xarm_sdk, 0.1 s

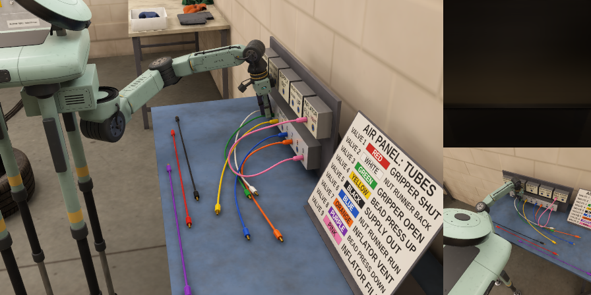R 817 126 75, 20 0 -98, -1 -100 0, 14. Base. Camera 385 -1384 800, 14 86 -49, 98 -19 -4
arm.set_servo_cartesian([817.4, 125.8, 74.7, -179.9, -11.7, -0.7])
arm.set_gripper_position(97)
base.move(0.0, 0.0, 0.0)

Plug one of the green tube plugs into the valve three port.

arm.set_servo_cartesian([815.9, 126.1, 75.7, -180.2, -11.3, -0.6])
arm.set_gripper_position(198)
